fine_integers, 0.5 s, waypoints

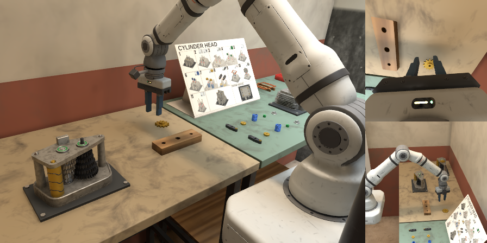R 656 76 81, -1 0 -100, 95 32 -1, 36. Base. Camera -183 575 496, 73 -54 -42, -58 -81 6
65596,7556,8148,-18277,-25430,18,3627,0,0,0

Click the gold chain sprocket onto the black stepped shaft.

68290,2252,5546,-19270,-24752,-34,3627,4,2,0
